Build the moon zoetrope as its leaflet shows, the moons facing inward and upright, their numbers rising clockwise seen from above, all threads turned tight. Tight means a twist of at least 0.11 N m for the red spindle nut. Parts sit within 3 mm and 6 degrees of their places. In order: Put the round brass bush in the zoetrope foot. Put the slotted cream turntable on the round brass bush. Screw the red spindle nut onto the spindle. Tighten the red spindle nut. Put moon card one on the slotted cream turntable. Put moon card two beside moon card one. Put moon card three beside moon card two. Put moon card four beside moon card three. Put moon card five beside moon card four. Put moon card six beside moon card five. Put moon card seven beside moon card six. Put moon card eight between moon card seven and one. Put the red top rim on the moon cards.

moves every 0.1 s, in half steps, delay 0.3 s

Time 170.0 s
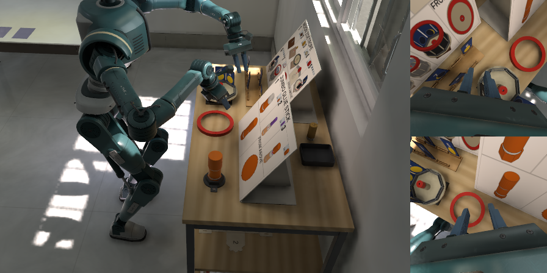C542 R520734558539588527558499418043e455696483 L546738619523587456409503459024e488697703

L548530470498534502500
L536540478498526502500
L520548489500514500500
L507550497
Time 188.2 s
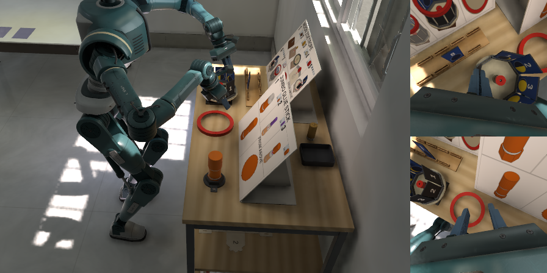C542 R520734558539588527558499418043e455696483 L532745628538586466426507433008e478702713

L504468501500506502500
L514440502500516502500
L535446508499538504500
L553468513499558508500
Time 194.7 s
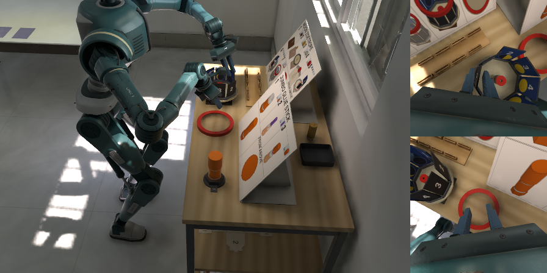C542 R512745572539588527558499418034e460704489 L532745628538586467427506432021e478703714

R485520526 L480462602496456501500e441472561
L476478612496452501500
L476488616498450502500
R500500500 L477490618498450502500
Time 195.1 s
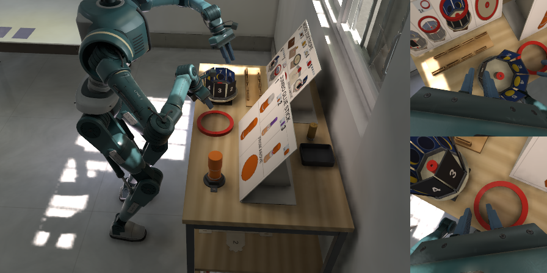C542 R505756586539588527558499418034e465714498 L530732637541586471435505424021e475696719

L478488614498452502500
L477490606498456502500
L481492584498464502500
L485494560498474502500
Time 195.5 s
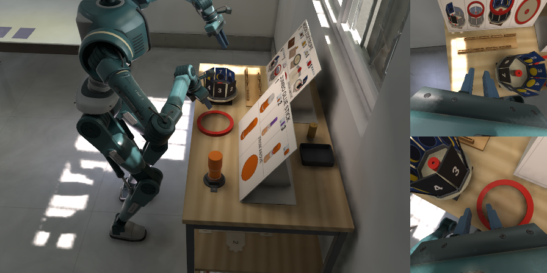C542 R504757587539588527558499418034e465714499 L525728661549586485467502406021e458690732

L493496531500486500500
hold
hold
hold
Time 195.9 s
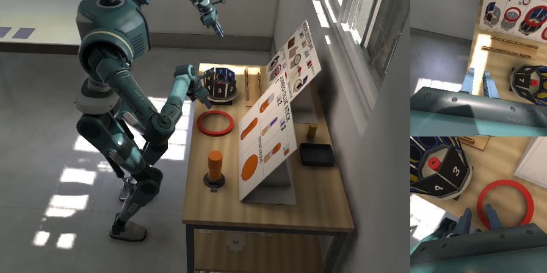C542 R504757587539588527558499418034e465714499 L521726680550586496493500400021e445686738

R498526500502502502500
R496552501
R496558501
R498548500
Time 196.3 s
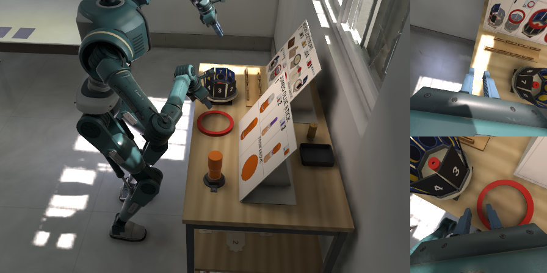C542 R504757587539588527558500418034e465715499 L521726681550586498495500400021e444685738

R498528500
R500510500
hold
R500500500500500500479
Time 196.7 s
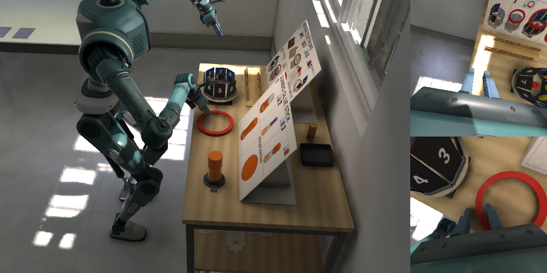C542 R503767587538588527557501418034e462719499 L521726681550586498495500400021e444685738

hold
hold
hold
hold
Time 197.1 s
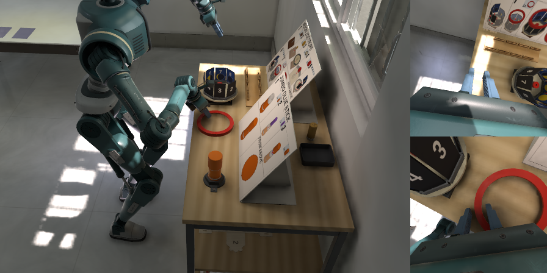C542 R503769587538588527557501418028e462719499 L521726681550586498495500400021e444685738

hold
R500462502500500500497
R499422504e525468496
R501394508500498500500e536456500
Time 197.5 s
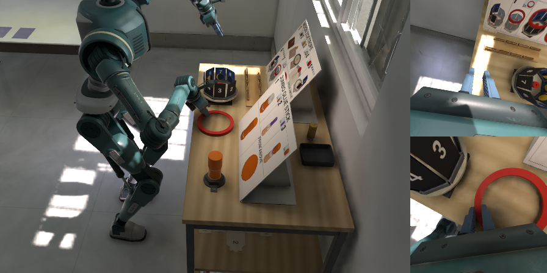C542 R503769587538588527557501418015e462719499 L521726681550586498495500400021e444685738

R501386516500494500500e543454512
R500386536500486500500e554456530
R500400559500478500500e562460550
R501438589500468500500
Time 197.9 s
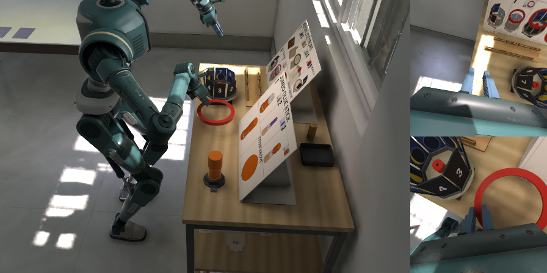C542 R503752588538588528558501419015e466714499 L521726681550586498495500400021e444686738

R500476614500458500500
R498494626500454500500
R499498620500456498500
R500506593500466498500
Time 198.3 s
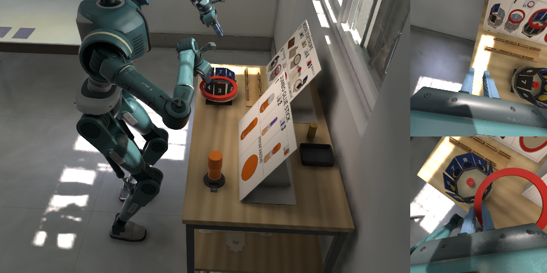C542 R503735603532588534573501431014e479706509 L521726681550586498495500400021e444686738

R499512565500476500500
R498510532 L500500500
R500504510500496498500
hold
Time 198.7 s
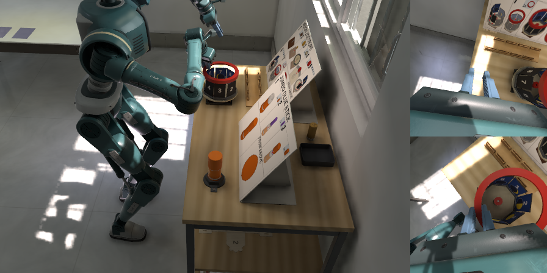C542 R503735625521589541589500455014e488706529 L521726681550586498495500400021e444686738

hold
R500504488510500500500
R500506478518500499500
R502506476520500500500
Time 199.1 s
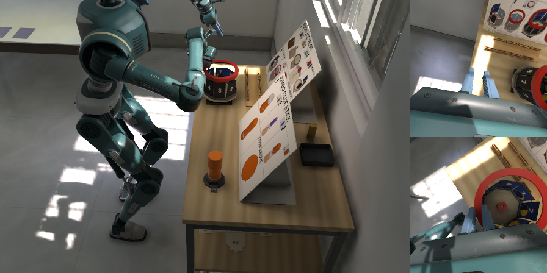C542 R503736628520588542591500458014e489706532 L521726681550586498495500400021e444686738

R504504487518500501500
R506502499513500504500
R507500505509500506500
R504500511503500507500
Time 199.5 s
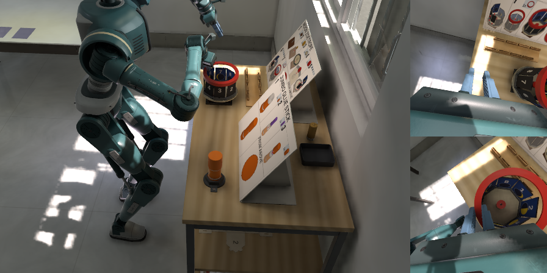C542 R503737624520583553591505459014e485710524 L521726681550586498495500400021e444686738

R499500516497500506500
R495502515491500505500
R494504511487500506500
R495506505485500505500
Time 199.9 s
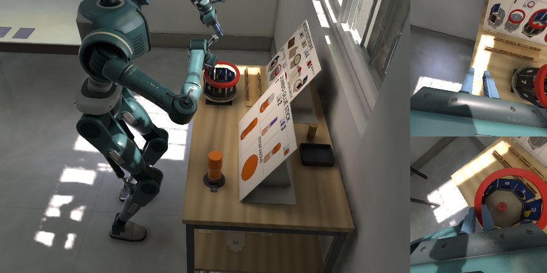C542 R504737626516581557590511459014e483712522 L521726681550586498495500400021e444686738

R494506501485498505500
R494506499487498504500
R496508499490500500500
R496508497494500497500
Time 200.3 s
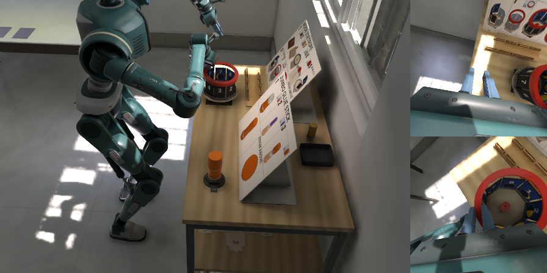C542 R503738628513586549590510458014e486710528 L521726681550586498495500400021e444686738

R498506498499500494500
R502506498501500494500
R506508499501500494500
R504512499499500492500
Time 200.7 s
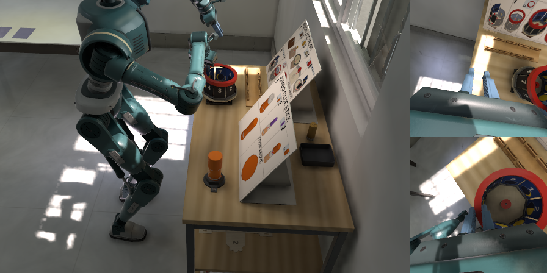C542 R502740627513589544590508458014e487708531 L521726681550586498495500400021e444686738

R500518498498500489500
hold
hold
R501516496
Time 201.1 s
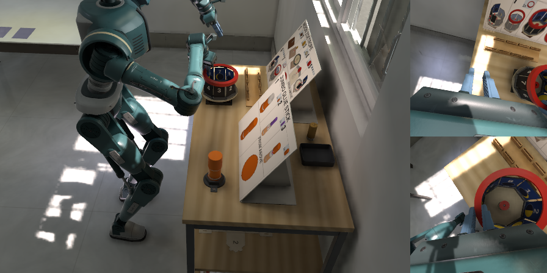C542 R503741628518588544591502458015e487709530 L521726681550586498495500400021e444686738

hold
R500512498
R499496496494502501500
R497480495492502499500
R498480500494500499500
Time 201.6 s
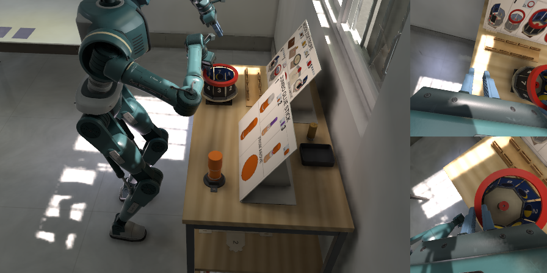C542 R503741628520587545591500458015e487709530 L521726681550586498495500400021e444686738

hold
hold
hold
hold
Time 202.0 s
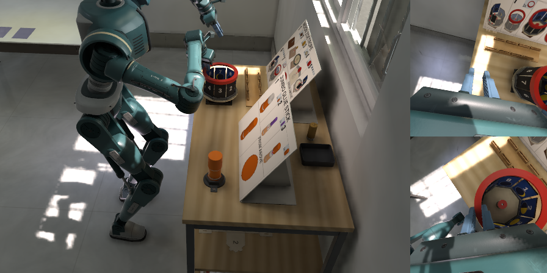C542 R503738627521589541591498458015e488707531 L521726681550586498495500400021e444686738

hold
hold
hold
R500492500500500498500
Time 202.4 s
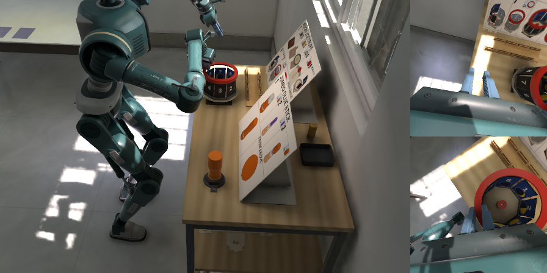C542 R503738627520589541591498458015e488706531 L521726681550586498495500400021e444686738

R500488500505500497500
R497496493509500494500
R494508487512500490500
R495514485514500490500
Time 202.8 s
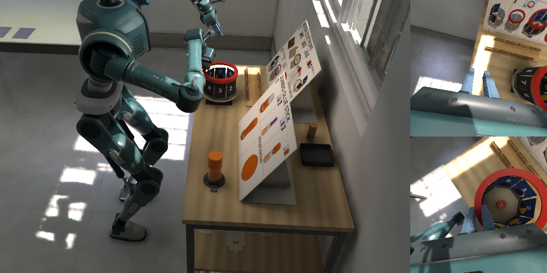C542 R503737627521589541591498458015e488706531 L521726681550586498495500400021e444686738

R496512487513500494500
R501508496511500498500
R505502505
R506502513498500502500
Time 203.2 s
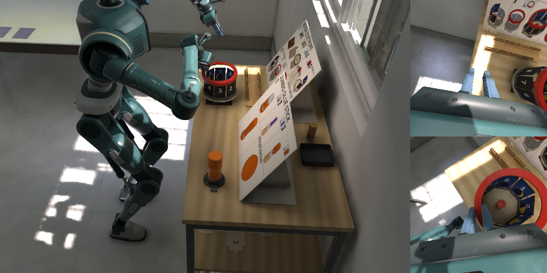C542 R502738625526583549591497458015e485709525 L521726681550586498495500400021e444686738

R505500519489500502500
R504500521481500505500
R502500521477500506500
R502500514475500506500
